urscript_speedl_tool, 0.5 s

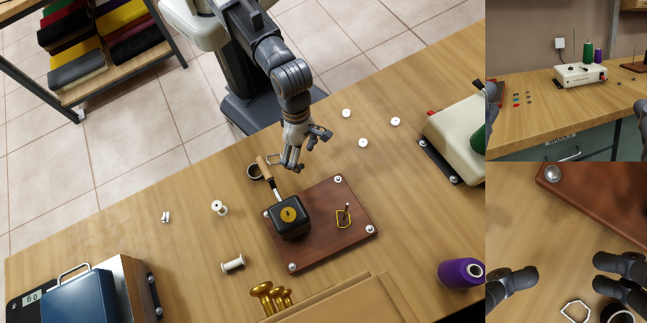R -13 726 333, 3 96 -27, -55 -21 -81, 45, tips 0 -32 130, 12 30 131, -12 30 131. L 462 575 926, 5 7 -100, -99 9 -5, 126, tips 0 75 145, 12 -74 147, -12 -74 147. Camera 779, -21 88 42, 97 23 0

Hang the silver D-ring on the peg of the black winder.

speedl(in_tool([-0.110, -0.021, -0.005, 0.21, -0.13, -0.61]), a=5) # right
rq_move(164) # right
set_thumb([0.000, 0.000, 0.000]) # right
set_index([0.000, 0.000, 0.000]) # right
set_middle([0.000, 0.000, 0.000]) # right
speedl(in_tool([0.000, 0.000, 0.000, 0.00, 0.00, 0.00]), a=5) # left
rq_move(0) # left
set_thumb([0.000, 0.000, 0.000]) # left
set_index([0.000, 0.000, 0.000]) # left
set_middle([0.000, 0.000, 0.000]) # left
